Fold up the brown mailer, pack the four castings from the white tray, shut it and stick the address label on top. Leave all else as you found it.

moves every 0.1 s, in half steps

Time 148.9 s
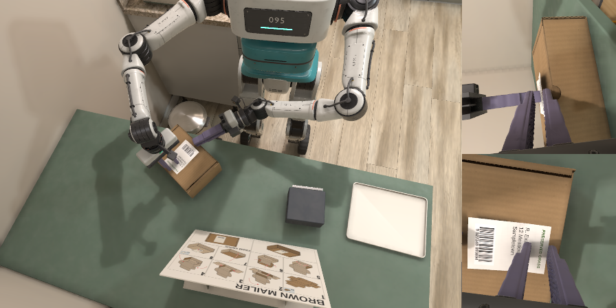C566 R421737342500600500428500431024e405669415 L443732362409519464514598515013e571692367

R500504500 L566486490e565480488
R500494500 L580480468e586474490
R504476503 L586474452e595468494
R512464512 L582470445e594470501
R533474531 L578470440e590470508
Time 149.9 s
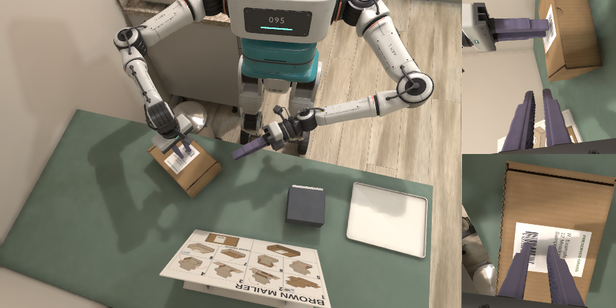C566 R432736353499600500428499431024e400669421 L478720340409519464515598515013e610680368

R500520500
R500510500
R500494500 L499502498
R500476500
R500462500
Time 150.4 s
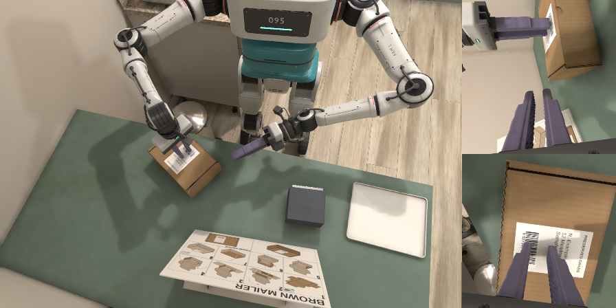C566 R432734353500600500428500431024e400668421 L478721340409519464515598515013e610680368

R500462500
R501478497
hold
R500500500
hold
R497498504500500500540 L502500499500500500540
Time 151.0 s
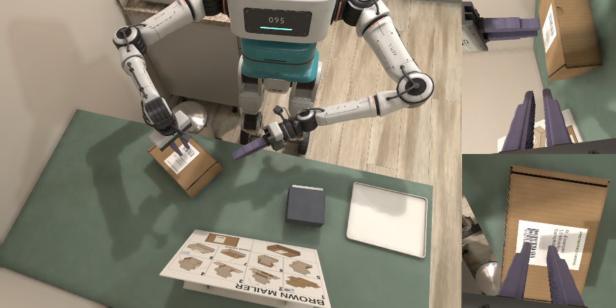C566 R432729353500600500428500431024e401666421 L478721340409519464515598515013e610680368

R485484520500500500540 L508494498500500500540
R472466538500500500540 L514488498500500500540
R462454554500500500540 L518484496497500499540
R454448562500500500534 L520482495500500500540
R453446565 L522482496500500500540
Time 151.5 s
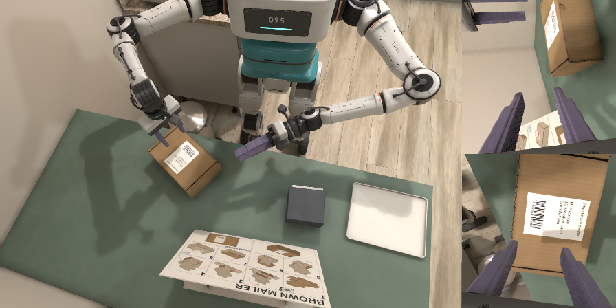C566 R424720364500600499428499431068e394664433 L482717339409519463515598515053e614678370

R453446565 L524482495500500500527
R453444565 L524482495
R453446565 L522482494
R462456554e488484550 L518486496
R471468541e493486537 L514488498
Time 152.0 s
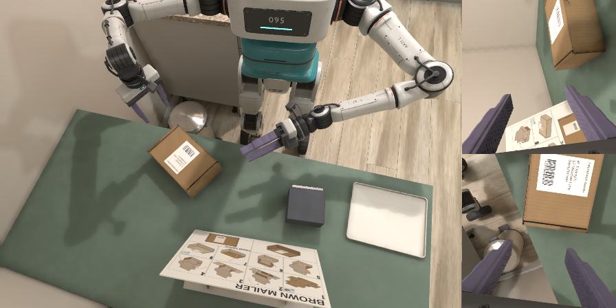C566 R412705381500600499428499431079e388660450 L488713338409519463515598515080e620675372

R484482521e496498520
R495494507
hold
hold
L502500499
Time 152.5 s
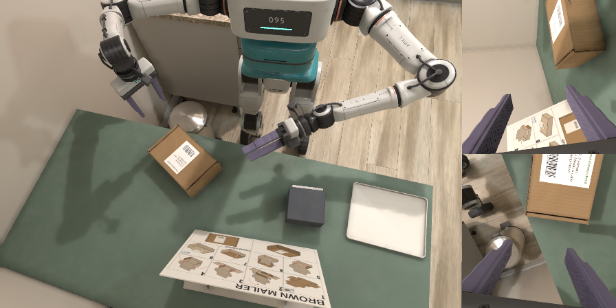C566 R410703384500600500428500431079e388660452 L489712338409519463515598515080e621674373

hold
hold
hold
hold
hold
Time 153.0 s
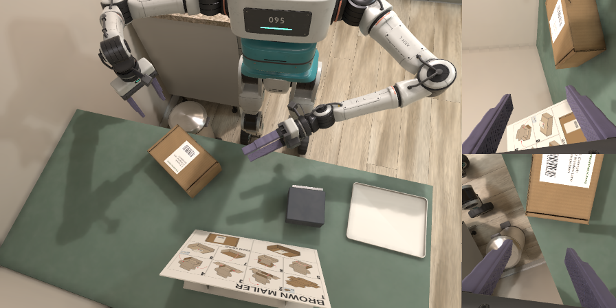C566 R410703384500600500428500431079e388660452 L489712338409519463515598515080e621674373

hold
hold
hold
hold
hold
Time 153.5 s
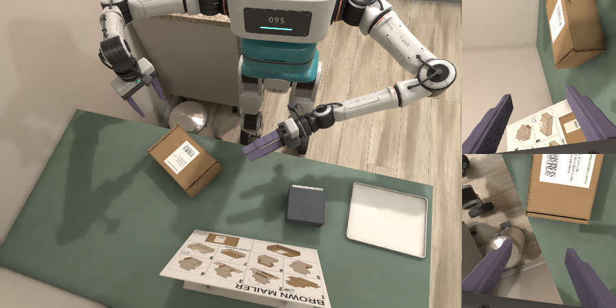C566 R410703384500600500428500431079e388660452 L489712338409519463515598515080e621674373

done
